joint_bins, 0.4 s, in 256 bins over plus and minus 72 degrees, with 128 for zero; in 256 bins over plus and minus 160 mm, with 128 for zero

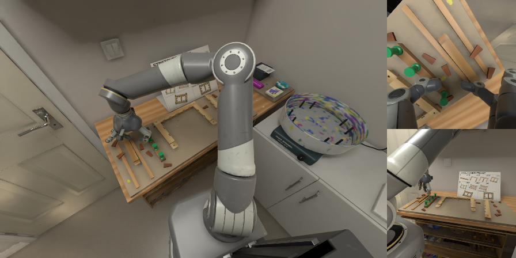R joints 29 45 78 108 -70 77 -19, 506 250 88, 2 6 -100, 44 90 6, 39, tips 0 -33 158, 30 119 162, 0 29 160, -30 119 162. Torso joints 708. Camera 11 130 691, 59 -22 -78, -35 -94 0

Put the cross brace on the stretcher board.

121 133 127 122 125 133 96 61 128 129 128 128 129 128 128 128 128 128 128 129 129
